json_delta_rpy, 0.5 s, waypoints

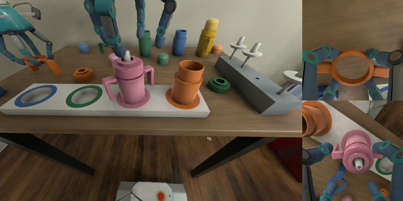R 351 42 954, -1 0 -100, 20 98 0, 78, tips 0 -46 123, 46 0 123, 0 45 123, -45 0 123. L 478 389 864, 0 0 -100, 60 -80 0, 56, tips 0 34 123, 34 0 123, 0 -35 123, -35 0 123. Base. Camera 159 3 1001, 70 2 -71, 3 -100 0

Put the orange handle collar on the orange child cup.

{"right": {"position": {"x": 3.7, "y": -109.9, "z": 20.0}, "thumb": {"thumb_x": 0.0, "thumb_y": -0.6, "thumb_z": 0.0}, "index": {"index_x": -0.1, "index_y": 0.0, "index_z": 0.1}, "middle": {"middle_x": 0.0, "middle_y": 0.5, "middle_z": -0.1}, "ring": {"ring_x": -1.1, "ring_y": 0.0, "ring_z": 0.0}}, "left": {"position": {"x": -17.3, "y": -80.6, "z": 70.0}, "rotation": {"roll": 0.0, "pitch": -0.1, "yaw": 8.1}, "grip": 0.33, "thumb": {"thumb_x": 0.0, "thumb_y": -14.4, "thumb_z": -4.5}, "index": {"index_x": -18.7, "index_y": 0.0, "index_z": -6.2}, "middle": {"middle_x": 0.0, "middle_y": 21.2, "middle_z": -6.5}, "ring": {"ring_x": 20.6, "ring_y": 0.0, "ring_z": -6.6}}}
